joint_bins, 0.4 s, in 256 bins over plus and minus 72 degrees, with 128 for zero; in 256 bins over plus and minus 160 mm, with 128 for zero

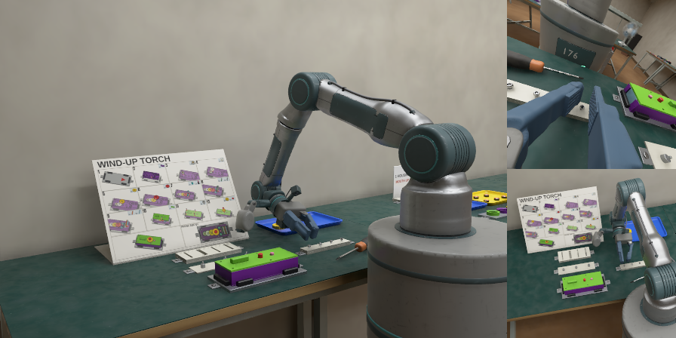R joints 2 65 87 10 99 -2, 400 28 854, -92 21 -32, 18 98 12, 15. Torso joints 181. Base. Camera -553 1026 1245, 75 -64 -15, -65 -76 -2

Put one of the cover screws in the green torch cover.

128 129 127 128 128 129 43 128 128 128 128
